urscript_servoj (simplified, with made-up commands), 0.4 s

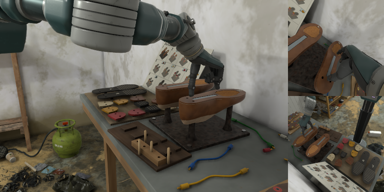R joints 69 70 -78 106 50 -54 50, 581 -301 998, 8 0 -100, 100 -4 8, 61, tips 15 -5 124, 15 98 125, 6 43 74, -10 41 66, -21 39 59. Torso joints 767. Base. Camera 51 -860 1226, 46 83 -32, 87 -49 0
servoj([1.1997, 1.2149, -1.3619, 1.8439, 0.8738, -0.9341, 0.8709])
rq_move(94)
set_thumb([0.015, -0.005, 0.124])
set_index([0.015, 0.098, 0.125])
set_middle([0.006, 0.043, 0.074])
set_ring([-0.010, 0.041, 0.066])
set_little([-0.021, 0.039, 0.059])
set_torso([0.767])
set_base([0.000, 0.000, 0.0000])

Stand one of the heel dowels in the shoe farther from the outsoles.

servoj([1.2064, 1.2413, -1.3596, 1.8879, 0.9338, -0.9943, 0.8506])
set_thumb([0.014, -0.004, 0.124])
set_index([0.015, 0.097, 0.125])
set_little([-0.021, 0.040, 0.059])
